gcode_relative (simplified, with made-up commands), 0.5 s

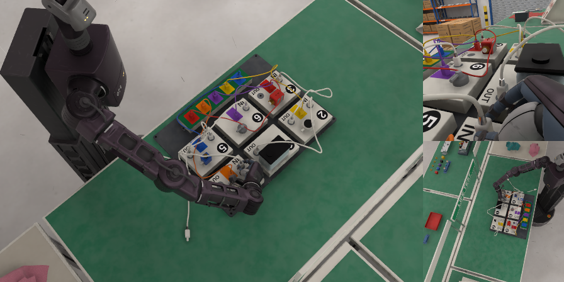R 518 -130 61, -54 48 -69, 64 77 2, 4, tips 17 28 105, 18 51 106, 6 38 53, -9 36 47, -18 35 43. Base. Camera 566 -729 1486, -10 43 -90, 99 13 -5

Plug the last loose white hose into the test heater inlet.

G91 G1 X-0.5 Y-0.1 Z-1.7 A0.0 B0.0 C0.0 S0.0
M100 (thumb) 0.2 -4.8 2.0
M100 (index) 0.0 3.8 1.7
